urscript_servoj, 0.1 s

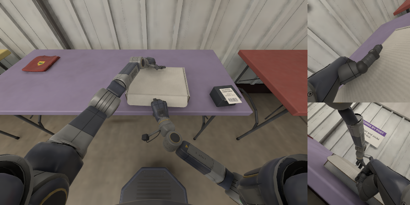R joints 73 20 -126 110 -61 -41 75, 476 5 62, 74 22 -64, 61 18 77, 0, tips 21 44 80, 17 49 125, 6 43 74, -10 40 66, -22 39 60. L joints -8 73 -37 15 45 -29 -12, 808 10 58, 31 -12 -94, -87 35 -34, 4, tips 113 -47 53, 21 -67 125, 4 -63 126, -10 -40 60, -21 -40 54. Torso joints 452. Base. Camera 108 -1 560, 61 0 -79, 0 -100 0
servoj([1.2807, 0.3458, -2.1924, 1.9167, -1.0627, -0.7121, 1.3152]) # right
rq_move(255) # right
set_thumb([0.021, 0.044, 0.080]) # right
set_index([0.017, 0.049, 0.125]) # right
set_middle([0.006, 0.043, 0.074]) # right
set_ring([-0.010, 0.040, 0.066]) # right
set_little([-0.022, 0.039, 0.060]) # right
servoj([-0.1317, 1.2796, -0.6416, 0.2535, 0.7827, -0.5013, -0.2057]) # left
rq_move(245) # left
set_thumb([0.113, -0.047, 0.053]) # left
set_index([0.021, -0.067, 0.125]) # left
set_middle([0.004, -0.063, 0.126]) # left
set_ring([-0.010, -0.040, 0.060]) # left
set_little([-0.021, -0.040, 0.054]) # left
set_torso([0.452])
set_base([0.000, 0.000, 0.0000])

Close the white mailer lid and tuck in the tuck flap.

servoj([1.2805, 0.3454, -2.1926, 1.9152, -1.0636, -0.7116, 1.3162]) # right
set_index([0.016, 0.052, 0.125]) # right
servoj([-0.1165, 1.2620, -0.6526, 0.2971, 0.7623, -0.5158, -0.1744]) # left
set_thumb([0.114, -0.046, 0.053]) # left
set_middle([0.004, -0.063, 0.125]) # left
set_little([-0.020, -0.039, 0.055]) # left
set_base([0.000, 0.000, -0.0005])
